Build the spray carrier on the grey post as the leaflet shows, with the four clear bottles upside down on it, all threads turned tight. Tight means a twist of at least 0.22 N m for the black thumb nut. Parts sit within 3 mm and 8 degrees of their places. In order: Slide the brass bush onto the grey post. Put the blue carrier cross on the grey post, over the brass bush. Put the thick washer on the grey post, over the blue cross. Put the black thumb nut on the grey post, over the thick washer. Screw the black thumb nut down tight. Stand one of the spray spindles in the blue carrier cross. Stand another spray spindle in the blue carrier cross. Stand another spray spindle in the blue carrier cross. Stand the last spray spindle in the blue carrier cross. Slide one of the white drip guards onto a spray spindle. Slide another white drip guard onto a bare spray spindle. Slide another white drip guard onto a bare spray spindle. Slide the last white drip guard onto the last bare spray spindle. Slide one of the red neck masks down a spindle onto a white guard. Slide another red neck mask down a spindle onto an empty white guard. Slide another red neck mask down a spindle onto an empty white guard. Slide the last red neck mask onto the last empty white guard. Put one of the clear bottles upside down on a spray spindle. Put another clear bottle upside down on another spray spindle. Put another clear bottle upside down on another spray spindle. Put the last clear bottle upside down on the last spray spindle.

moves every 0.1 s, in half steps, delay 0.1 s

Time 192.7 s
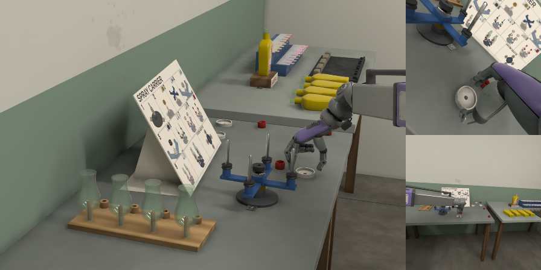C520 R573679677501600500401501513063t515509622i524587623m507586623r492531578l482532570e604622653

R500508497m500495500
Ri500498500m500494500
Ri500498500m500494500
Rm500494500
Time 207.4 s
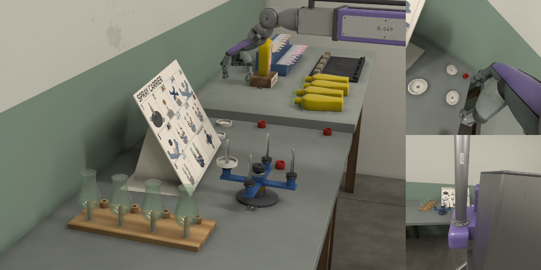C520 R529640780500600500411500546063t515508622i524586623m507586623r491532578l482532570e576589758

hold
R483512513
R464528526
R458558531
R467582525
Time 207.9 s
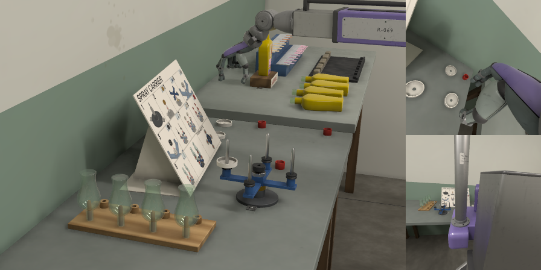C520 R524643783500600499411501546063t515508622i524586623m507587623r491532578l482532570e573591760

R482600514
R491602506
R498588503
R500572500
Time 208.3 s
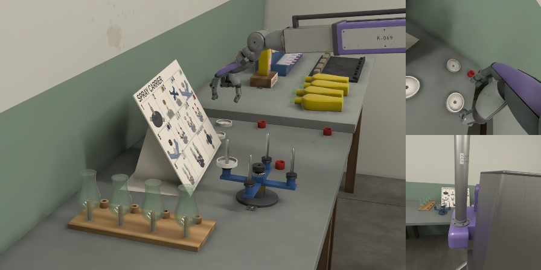C520 R520662785500600499411501546063t515508622i524586623m507587623r491532578l482532570e568606763

R502540501
R503516500
R503500500
hold
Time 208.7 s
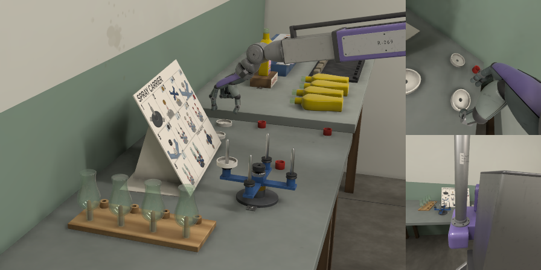C520 R520670786500600500411500546063t515508622i524586623m507587623r491532578l482532570e567614763

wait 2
R499520502
R498542503
R498552503
R500544503502500501500t500502500i500497500m500498500
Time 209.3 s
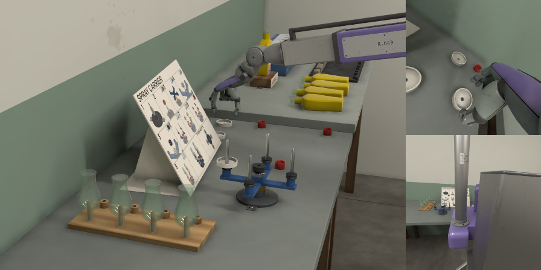C520 R520674786500600500411501546063t515508622i524586623m507587623r491532578l482532570e567617764

R502530501t500505500i500494500m500495500
R503518500i500494500
R501508498t500504500i500494500m500495500
Ri500494500m500495500
